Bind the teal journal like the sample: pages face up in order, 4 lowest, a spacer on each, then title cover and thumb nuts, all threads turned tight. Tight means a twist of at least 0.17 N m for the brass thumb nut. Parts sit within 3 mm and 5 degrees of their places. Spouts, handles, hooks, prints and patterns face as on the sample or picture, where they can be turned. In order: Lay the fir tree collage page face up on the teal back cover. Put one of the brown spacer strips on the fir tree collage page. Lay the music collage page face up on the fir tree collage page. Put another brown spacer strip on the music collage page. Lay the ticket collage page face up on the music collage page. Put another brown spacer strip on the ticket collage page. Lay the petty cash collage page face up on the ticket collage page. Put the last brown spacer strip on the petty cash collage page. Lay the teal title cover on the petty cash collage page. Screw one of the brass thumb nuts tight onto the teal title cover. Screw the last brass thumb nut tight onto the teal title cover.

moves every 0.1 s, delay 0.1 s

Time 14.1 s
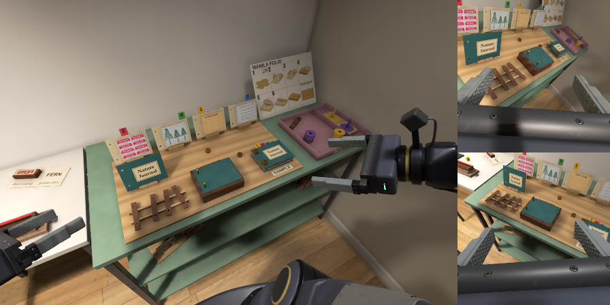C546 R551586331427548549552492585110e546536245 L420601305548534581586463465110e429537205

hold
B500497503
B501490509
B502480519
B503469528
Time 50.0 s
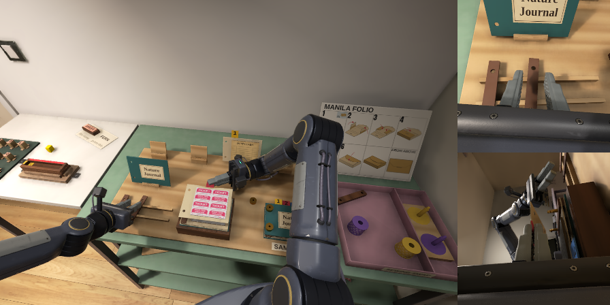C545 R484649363409495460499600490002e555585350 L421663353520561577597499476029e377576258

hold
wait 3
R500501499501500500500 L501500499
R500503498503500500500 L501501499
R500505498504500499500 L500502499
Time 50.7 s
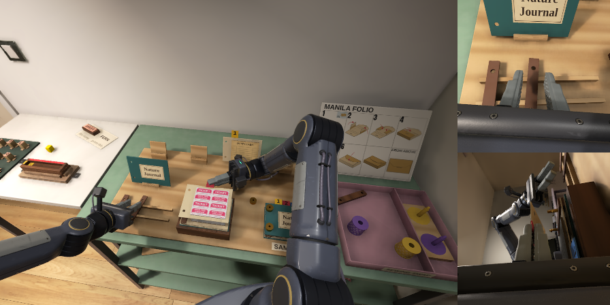C545 R484649363409495460499600491002e555585350 L421663353520561577597499476029e377576259

R500507498504500499500 L500504499
R500509498 L500504499500501500500
R500510499501500500500 L500504500
R500508500503500500500 L500504500
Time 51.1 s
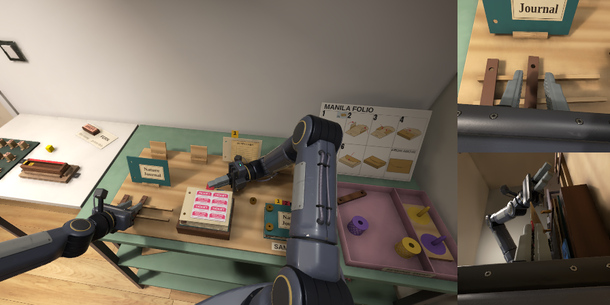C545 R484653363409498459500600496002e554586350 L421665353520561576597499475029e376578259

R500506500506500499500 L501505499
R500504499510500498500 L500505498
R501502499514500498500 L500504499
R501501499516500498500 L500504499
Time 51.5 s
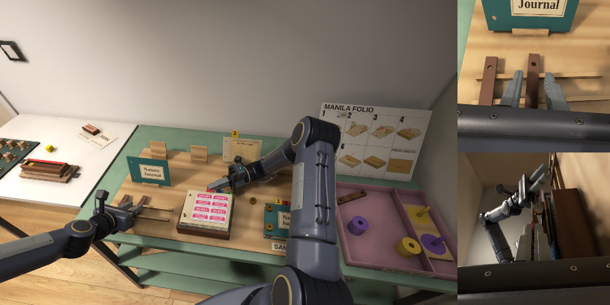C545 R484656363409502459501600504002e554587351 L421667353520561576597499475029e375580259

R500500499516500498500 L501504499
R500500499516500498500 L500504499
R500500499515500497500 L500504499
R501499499513500498500 L500504499
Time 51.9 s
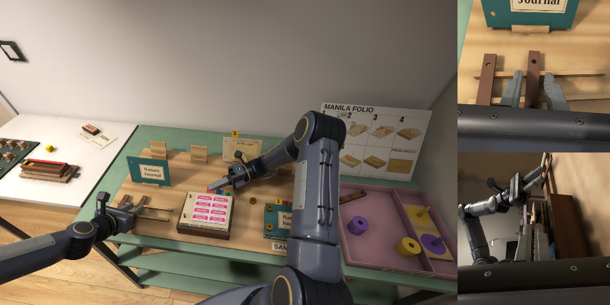C545 R484656363409513461503597524002e554581348 L421669353520561576597499475029e375582260

R500499499510500499500 L500503499
R500499499505500499500
hold
hold
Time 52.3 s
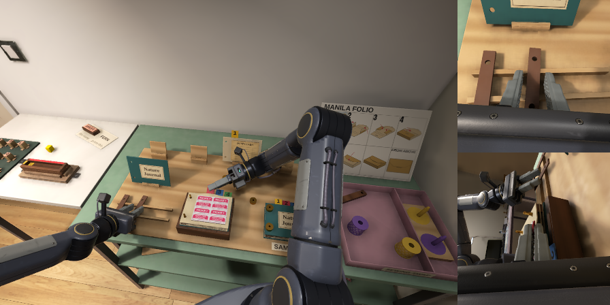C545 R484656363409522464506591540002e554577346 L421671353520561576597499475029e374584260

R500500499500500500511 L501499499500500500487
hold
hold
hold
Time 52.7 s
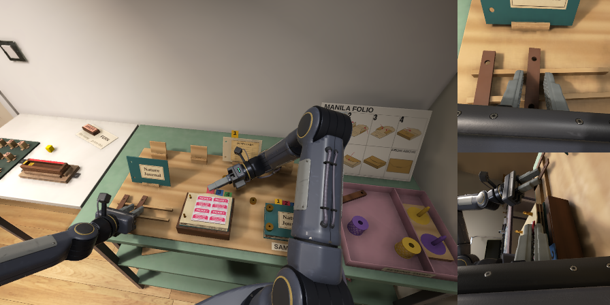C545 R484656363409522464506591540002e554577346 L421671353520561576597499475028e374584260

R501499499
R504498500 L500497499
R508497502 L500494499
R514494505 L504489499
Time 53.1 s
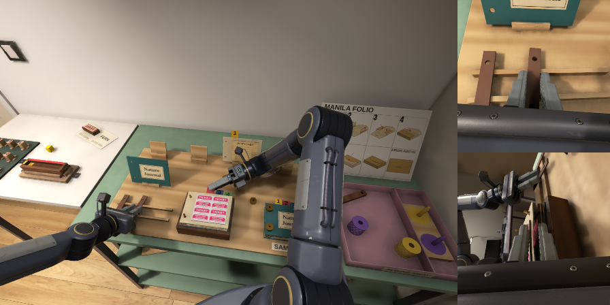C545 R485656363409522464506591540013e555577346 L421670353520561576597499475018e374583260

R519490507 L509486498
R520481509502500500500 L517484497500499500500
R520472513504500500511 L524482497500498500500e518477512
R518464519509499499500 L530482496500498501500
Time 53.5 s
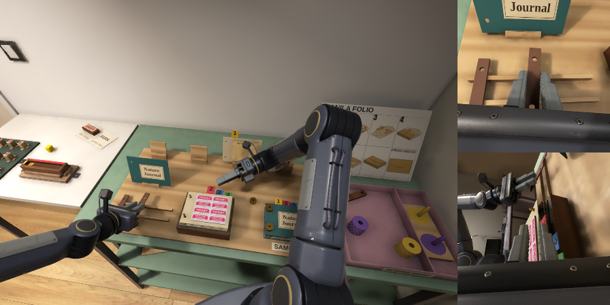C545 R493650367409523465507591542013e557574344 L426664353520561576597499476018e377578261

R516459525513499497500 L532483495500498501500
R514455529515499497500 L533484495500497500500
R514455531517499497500 L533485495500497500500
R514463532518499497500 L534487495500497500500
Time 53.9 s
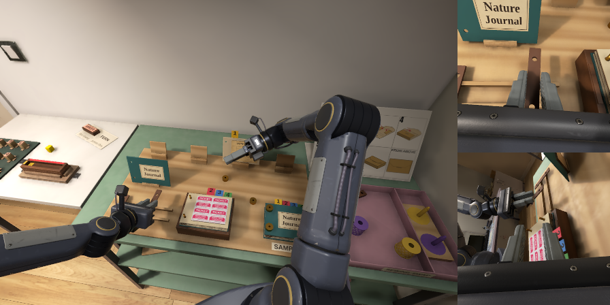C545 R499633378411533468509581558024e559565337 L439658351517562577598500479018e386569267

R514472533518499496500 L534488494500498500500
R514487535518499496500 L535488495500498500500
R515501535519499496500 L534489495500497500500
R516510536520499497500 L535489495500497500500
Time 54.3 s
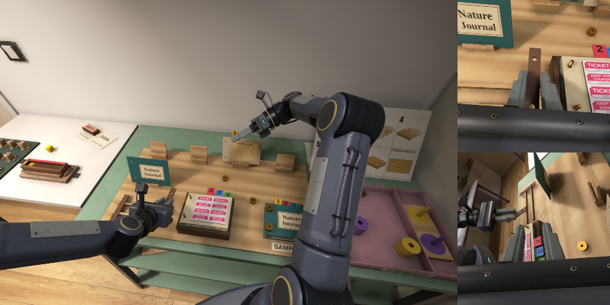C545 R505624393414545477512562577024e558562335 L453653349514562578599500483018e395563274

R516512537520499497500 L534490495500498500500
R515512536519500496500 L528494495500498500500
R514511533518500496500 L519500497
R510508525514500497500 L509504498
